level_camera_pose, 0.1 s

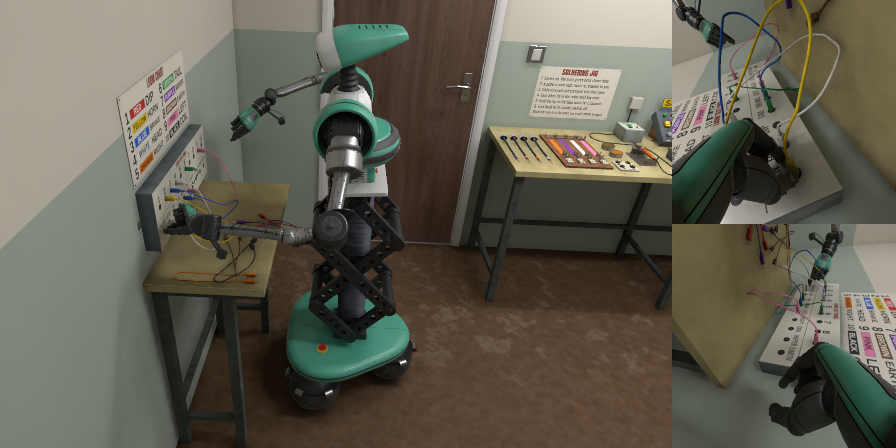R -384 788 1935, -75 66 2, -3 -1 -100, 11, tips 15 29 124, 15 65 125, 6 44 74, -10 40 66, -22 39 60. L -476 839 1308, -92 39 10, -11 0 -99, 0, tips 18 -38 124, 16 -58 126, 7 -45 63, -10 -43 56, -22 -42 51. Base. Camera 1768, 2 52 85, 100 -4 0
R404697734425566502497499400011t500500500i500500500m500500500r500500500l500500500 L381710577408539510489500401000t500500500i500500500m500500500r500500500l500500500 B500500500

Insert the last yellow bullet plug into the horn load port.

R404697734425566502497499400010i500499500m500499499 L378710577408538510489500401000t499472487i506531484l501501501
